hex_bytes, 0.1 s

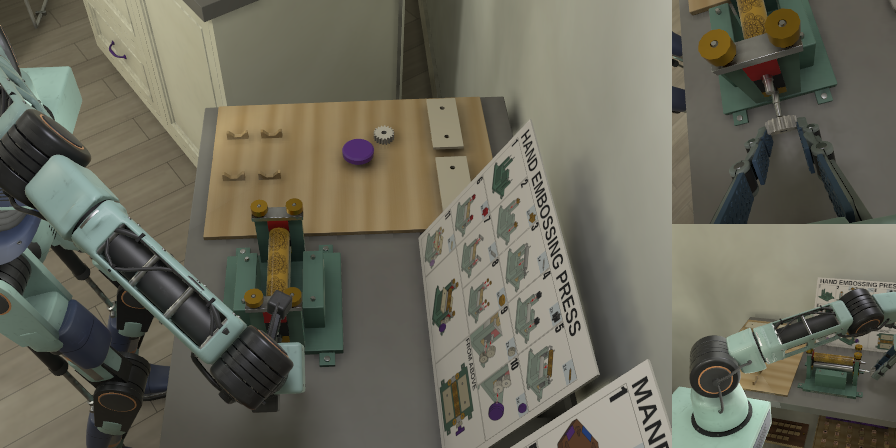R -117 979 574, -1 87 49, 100 0 2, 33. Base. Camera 1046, -3 76 65, 100 3 0

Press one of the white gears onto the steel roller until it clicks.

8257FC81A800800800D5E800800800
